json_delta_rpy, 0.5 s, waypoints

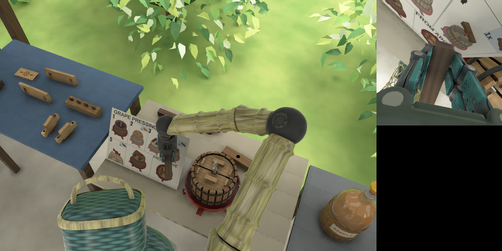R 606 -4 969, 1 2 -100, 18 -98 -2, 32. Base. Camera -107 -193 2207, 58 8 -81, 14 -99 0

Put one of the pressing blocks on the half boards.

{"arm": {"position": {"x": 13.9, "y": -159.3, "z": 47.2}, "rotation": {"roll": -0.6, "pitch": 0.3, "yaw": -27.0}, "grip": 0.00}}
